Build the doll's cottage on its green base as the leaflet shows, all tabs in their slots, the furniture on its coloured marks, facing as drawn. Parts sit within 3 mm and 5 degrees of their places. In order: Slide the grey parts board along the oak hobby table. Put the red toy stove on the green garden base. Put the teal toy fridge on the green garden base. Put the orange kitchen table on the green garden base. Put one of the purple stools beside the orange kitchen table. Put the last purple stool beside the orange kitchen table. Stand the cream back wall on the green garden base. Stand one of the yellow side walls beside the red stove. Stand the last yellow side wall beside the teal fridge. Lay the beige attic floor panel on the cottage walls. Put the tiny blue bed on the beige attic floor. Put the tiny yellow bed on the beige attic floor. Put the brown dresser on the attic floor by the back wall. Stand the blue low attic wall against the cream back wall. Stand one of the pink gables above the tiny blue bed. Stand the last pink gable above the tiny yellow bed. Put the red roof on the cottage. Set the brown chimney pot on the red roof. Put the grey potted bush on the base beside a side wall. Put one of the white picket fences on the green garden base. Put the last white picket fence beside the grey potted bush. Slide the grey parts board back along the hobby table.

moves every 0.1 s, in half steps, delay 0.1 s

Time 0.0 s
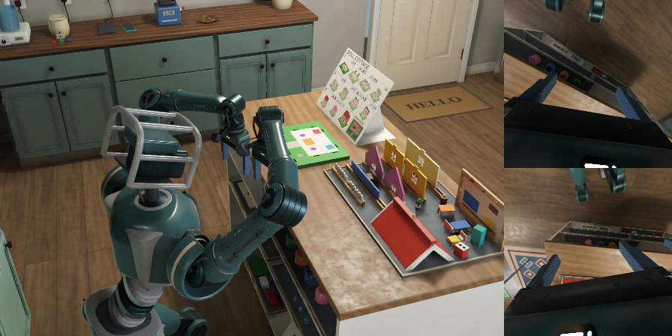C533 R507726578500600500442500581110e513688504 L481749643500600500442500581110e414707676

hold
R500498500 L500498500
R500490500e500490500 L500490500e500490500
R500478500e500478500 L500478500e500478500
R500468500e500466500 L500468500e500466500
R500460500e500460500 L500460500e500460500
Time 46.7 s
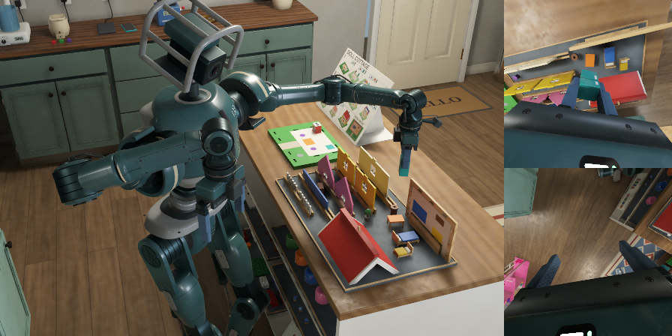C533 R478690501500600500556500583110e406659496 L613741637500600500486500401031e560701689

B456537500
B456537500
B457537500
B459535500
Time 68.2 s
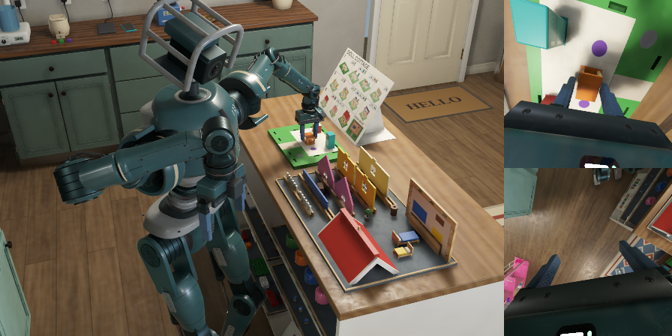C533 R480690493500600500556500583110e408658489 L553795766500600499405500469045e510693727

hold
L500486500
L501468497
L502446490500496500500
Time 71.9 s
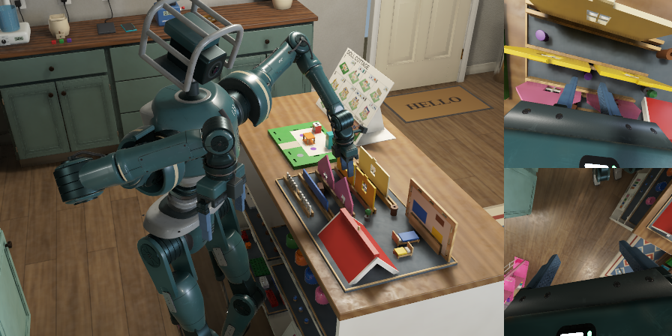C533 R480690494500600500556500583110e409658489 L580779677516599505530500405038e533675715

L501526497499500498500
L503550497
L504566498499502498500
L502570499
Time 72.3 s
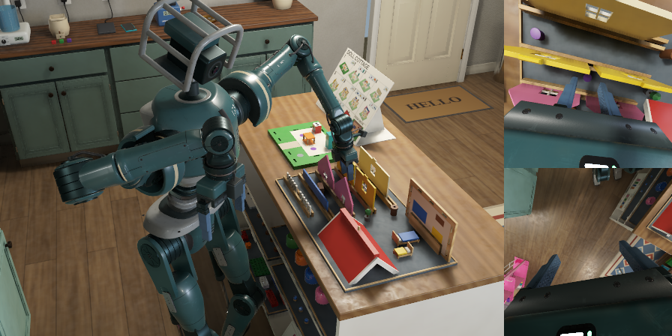C533 R480690494500600500556500583110e408659489 L581787676517598505530499405038e535683715

L502560499
L500544500
L500530500
L500514500
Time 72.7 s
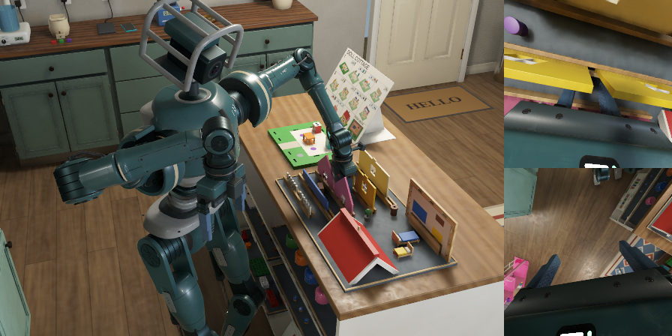C533 R480690494500600500556500583110e409658489 L581798676518598504530499405038e537692714

L500504500
hold
L500500500500500500461
L500500500
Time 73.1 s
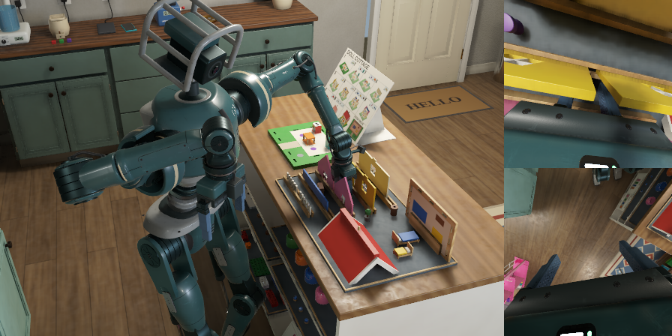C533 R480690494500600500556500583110e408659489 L581799676518598505530499405031e537692714

hold
hold
hold
hold
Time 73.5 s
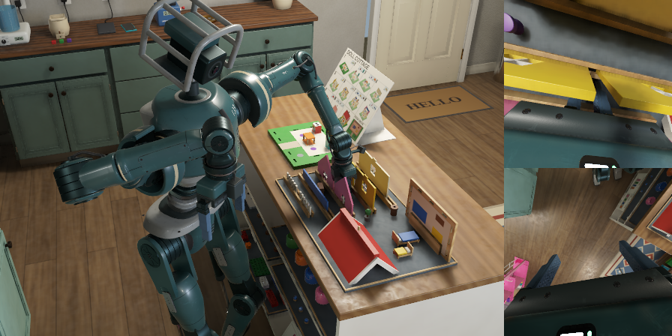C533 R480690494500600500556500583110e409658489 L581799676518598505530499405019e537692714

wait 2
L500486500
L500466500
L501438502
L501416502
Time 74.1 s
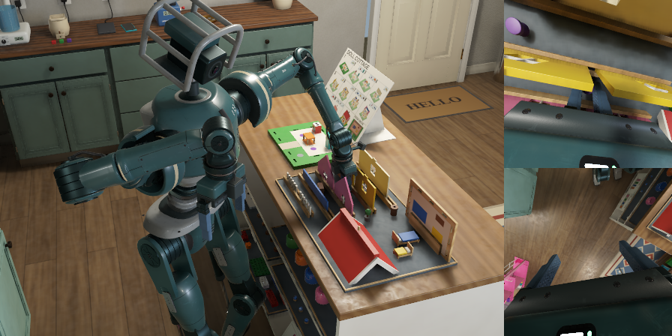C533 R480690494500600500556500583110e409658489 L581793676518598505530499405019e536686715

L499400507
L494398516501496502500
L487412543499488503500
L478432572499478503500e446412496
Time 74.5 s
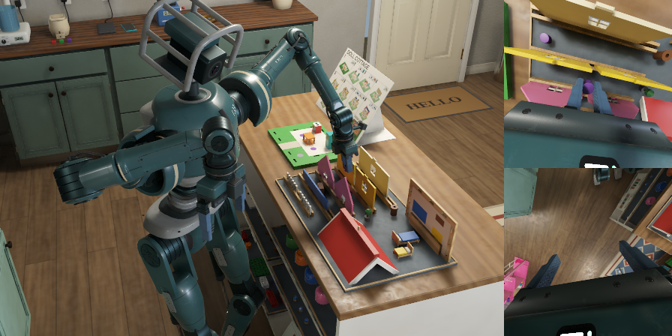C533 R480690493500600500556500583110e409658489 L579772680517598505533499406019e529667714

L470456593498470501500
L467476603496466502500
L467492607497464503500
L466500605499462503500
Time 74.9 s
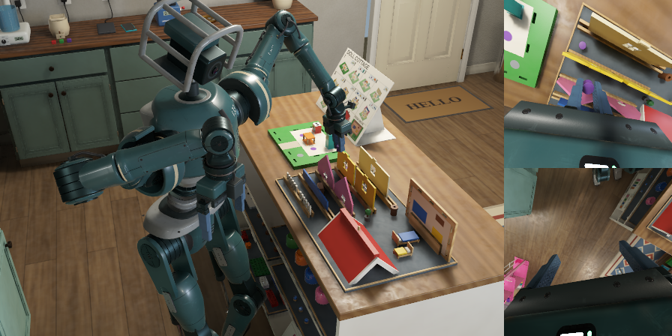C533 R480690494500600500556500583110e409659489 L572766704514599507557498418019e519655714

L467506601501462502500
L469508595501462502500
L470508593499462503500
L470508593501462502500
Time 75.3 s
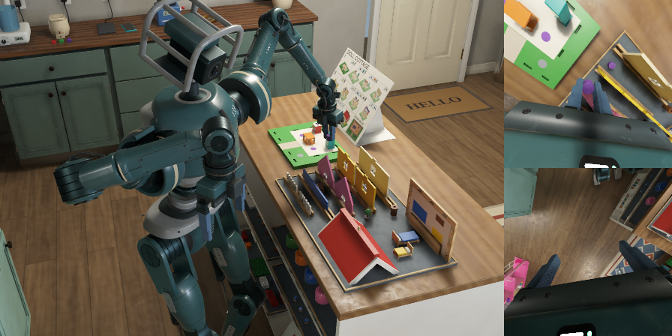C533 R480690494500600500556500583110e409659489 L566767721511599509576498434019e514654715

L468508594501462502500
L469508591501462502500
L470508593501462502500e486522517
L470510595503462501500e488526517
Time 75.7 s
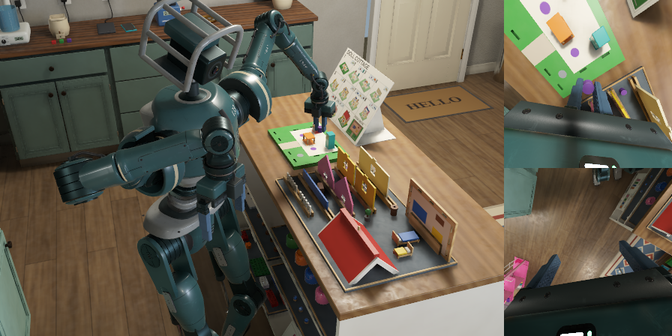C533 R480690493500600500556500583110e408659489 L560769741506599512591499458019e511658718

L468512598503462501500e490530518
L468516598503462501500e497536517
L467522601504464500500e501542517
L467534601504466500500
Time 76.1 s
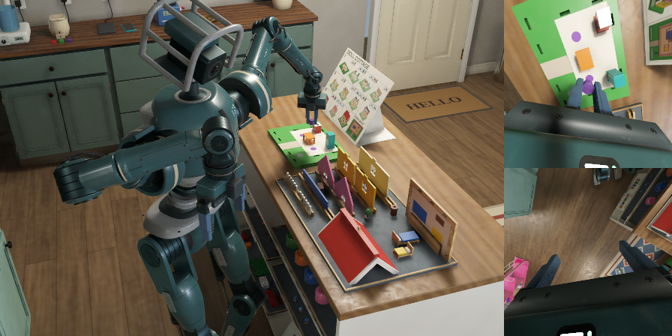C533 R480690494500600500556500583110e408659489 L552774765502599515599500488019e509665722

L468548594504468500500
L473564580504472500500
L483572554502482499500
L494570529502492499500
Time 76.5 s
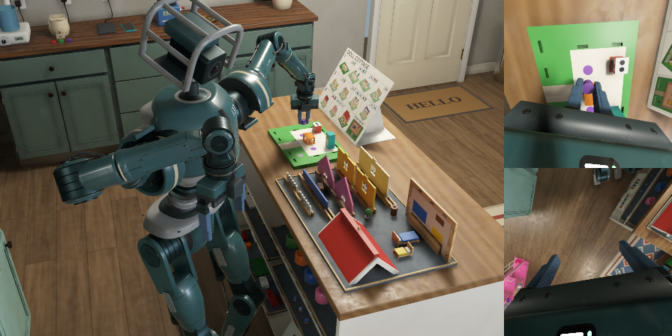C533 R480690494500600500556500583110e408659489 L547785779500599515600500505019e514681725

L499554512
L502534504
L500518500
hold
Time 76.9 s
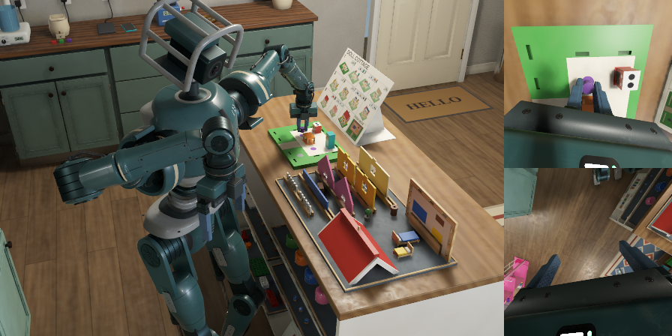C533 R480690494500600500556500583110e408659489 L547794780500599516600499506019e517689724

hold
L500500500
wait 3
L504504500500502500500e467514510
Re498500501 L503512501e444536517
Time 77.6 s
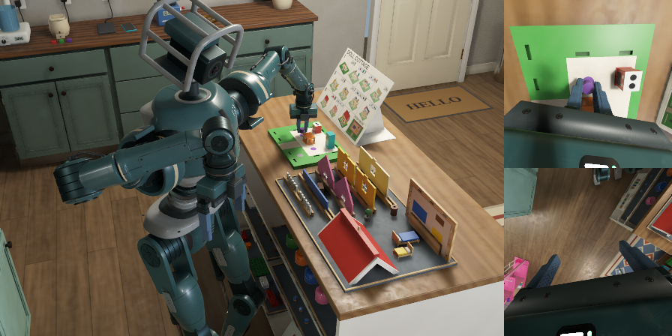C533 R480690493500600500556500583110e408659489 L547794780499599516600500505019e515690725

L501518502499500498500e440548514
L498520501e458546508
L500512500502498499500e477526504
L500504500e490512502
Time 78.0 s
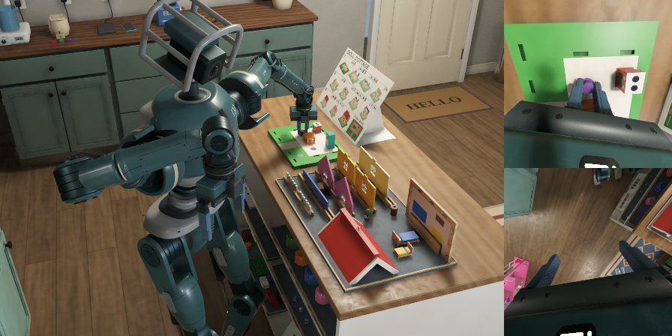C533 R480690494500600500556500583110e408658489 L547798780500599516600499505019e506698727

Le496506502
hold
hold
L500502500500500500511
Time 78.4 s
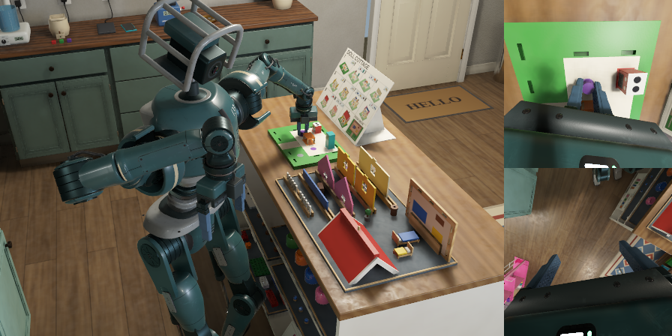C533 R480690493500600500556500583110e408658489 L547798780500599516600499506019e505699727

hold
hold
hold
hold
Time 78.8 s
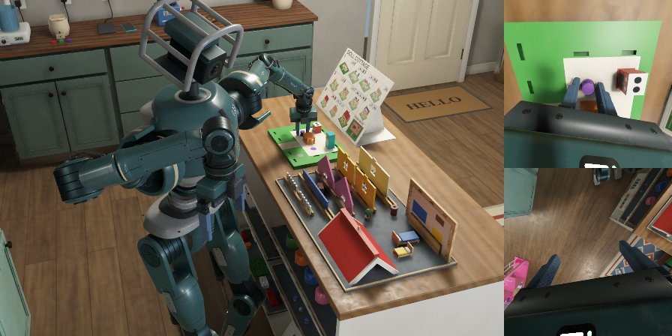C533 R480690494500600500556500583110e408658489 L547798780500599516600499506030e505699727

hold
L500486500
L500468500500502500500
L501446493498504501500
L509430481497508503508
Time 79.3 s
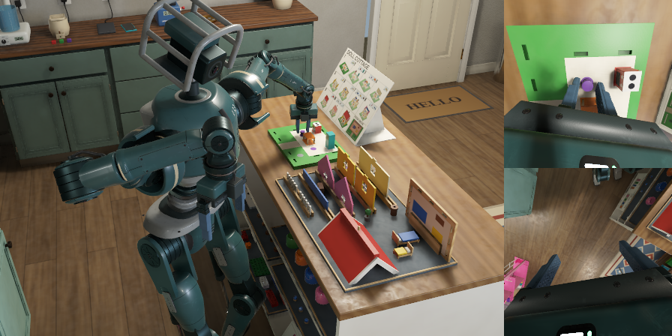C533 R480690494500600500556500583110e408658489 L548791780500599516600499504030e504694728

L525432458496518506500
L535444438494528507500
L540462429493534508500
L540476429493536508500
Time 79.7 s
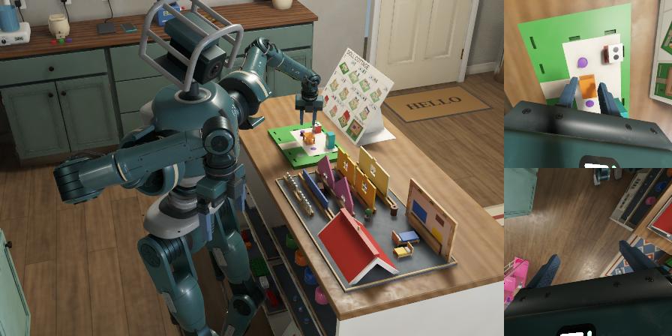C533 R480690493500600500556500583110e408658489 L554779769498599513599504486038e503682728

L539488432493536508500e510494498
L538494434493536508500
L537498437492536506500
L535500438492536506500
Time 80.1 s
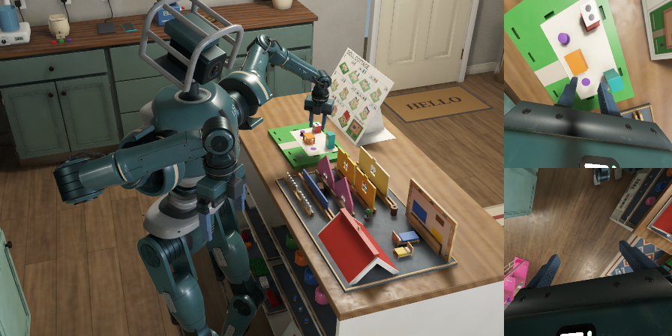C533 R480690494500600500556500583110e408658489 L562777755496599509591507460038e506681727

L534500439492536506500
L534500440492536506500
L534502440492536506500
L534502440492536506500
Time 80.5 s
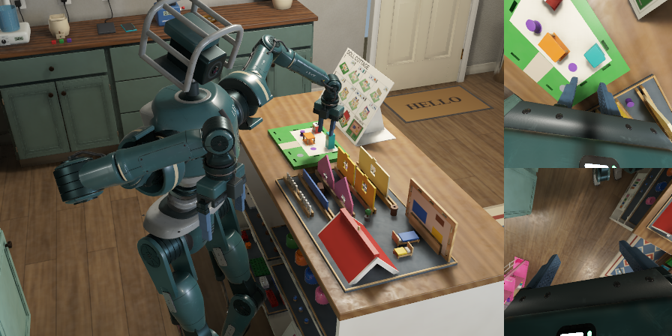C533 R480690494500600500556500583110e408658489 L570777740493600505575508435038e511682726

L534502439492536506500e524518496
L535504438491536504500
L537506437490534502500
L538506434490534502500
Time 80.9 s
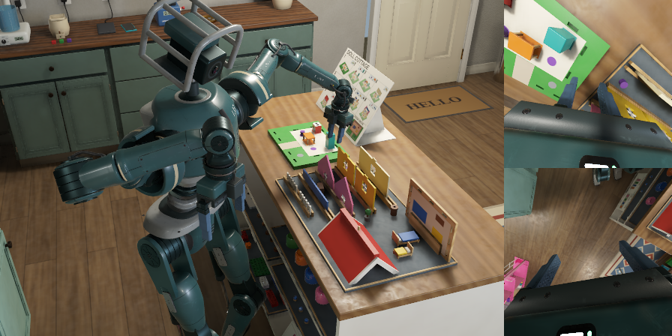C533 R480690494500600500556500583110e408658489 L577778727491600500556505417038e517685724

L540510429491536504500
L541514426491534504500
L538522434492530501500
L532528446494524501500
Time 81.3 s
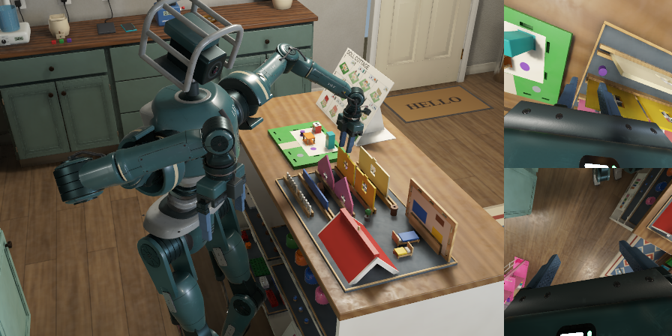C533 R480690493500600500556500583110e408658489 L586782713488599497534501406038e526689721

L518530468496514500500
L508526488497506499500
L500516500
L500506500
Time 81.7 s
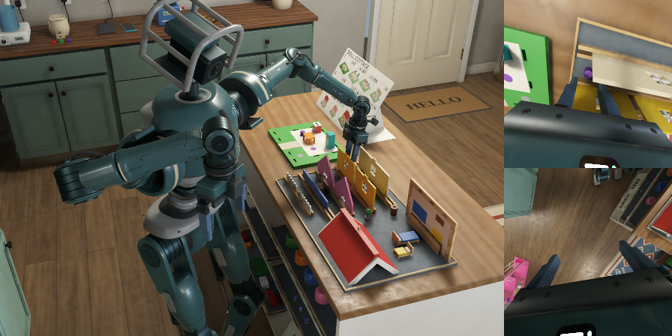C533 R480690494500600500556500583110e408658489 L587786710488599496530500405038e531691718

hold
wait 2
L498510501
L497522499501500502500
L497534499
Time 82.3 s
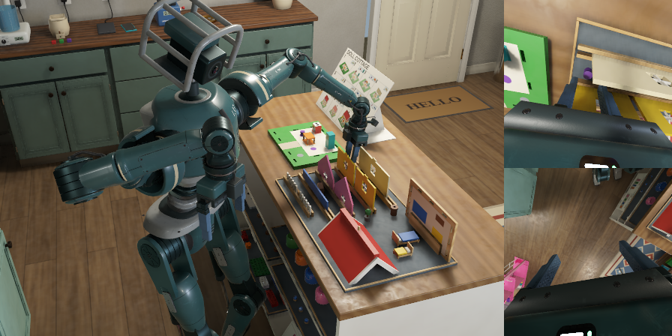C533 R480690494500600500556500583110e408658489 L587788710488599496530500405038e532692718

L500542500
L498542501
L498534501
L500526500
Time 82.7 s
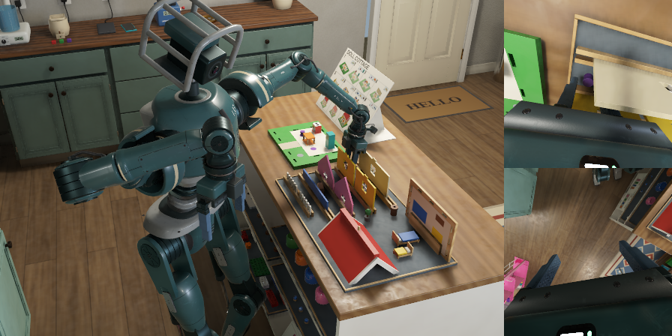C533 R480690494500600500556500583110e408658489 L587796710487599496530500405038e536694715

L500520500
L500512500
hold
hold
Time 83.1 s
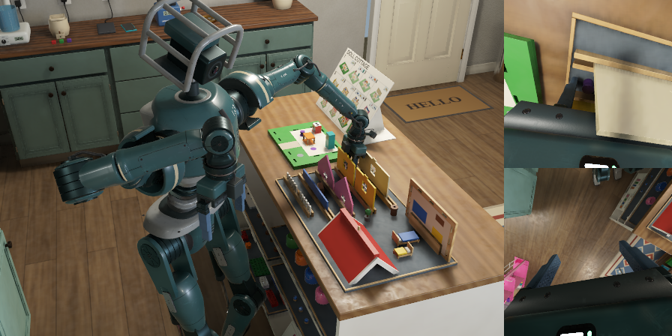C533 R480690494500600500556500583110e408658489 L587799710487599496530500405038e537696714

L500500500500500500462
hold
hold
hold
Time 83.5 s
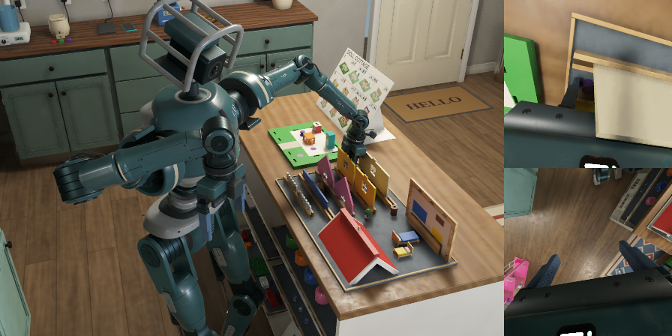C533 R480690494500600500556500583110e408658489 L587799710487599496530500405022e537696714

hold
hold
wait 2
L500486500
L500470500
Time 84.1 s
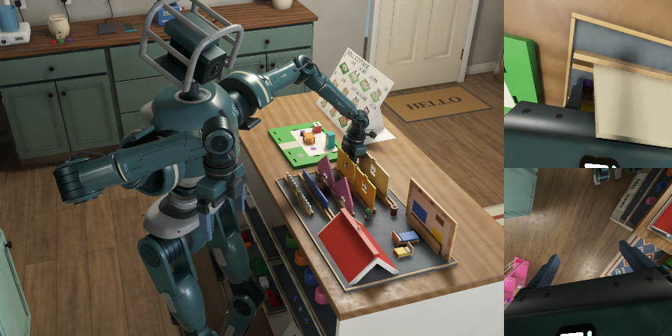C533 R480690494500600500556500583110e408658489 L587799710487599496530500405019e537695714

L500446500
L500426500498500501500
L502408499
L497402503e453484528
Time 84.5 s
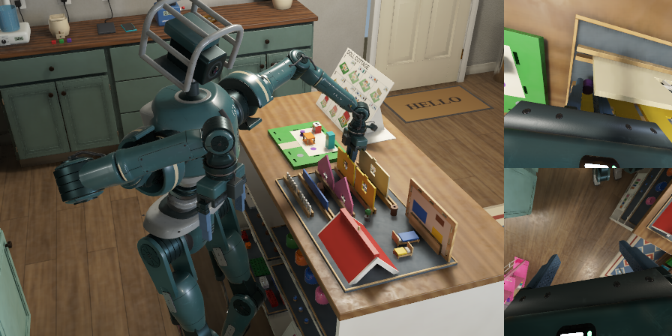C533 R480690494500600500556500583110e408658489 L587787710487599496530500405019e530690719

L485408520500504500500
L470426540500510500500
L454462563500518500500
L443498577500524500500
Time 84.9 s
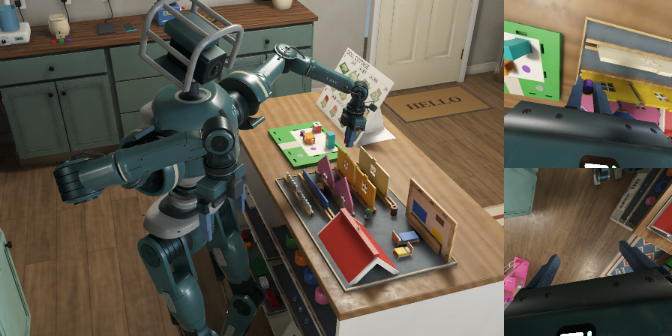C533 R480690493500600500556500583110e408658489 L581769718488599497523500403019e518687724

L441526582500528500500
L441540582501530502500e465496509
L443546578501532502500e473506508
L444548576500530500500
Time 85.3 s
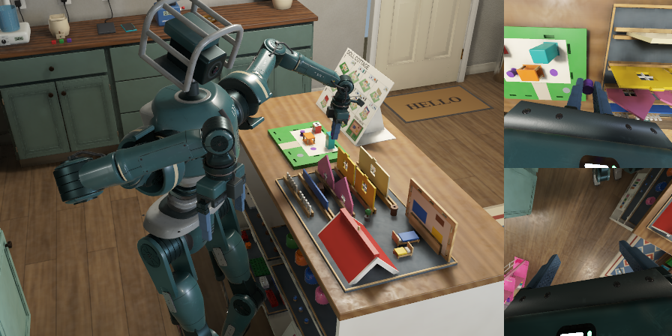C533 R480690494500600500556500583110e408658489 L570775732487599499504500400019e511686726

L447552572500528500500
L450554569500526500500
L461556555502522499500
L473552538502516499500
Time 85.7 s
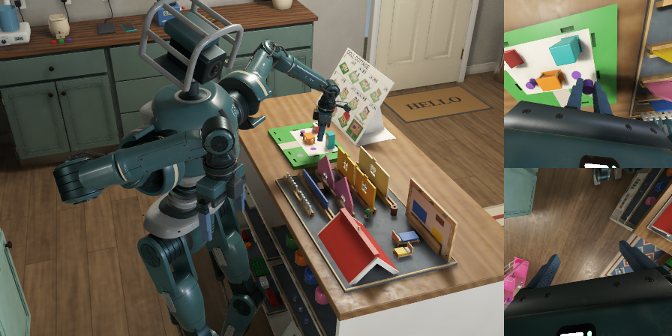C533 R480690494500600500556500583110e408658489 L559786747487599501485499401019e510688727

L487540519
L496528506500504500500e508516499
L500516500
hold
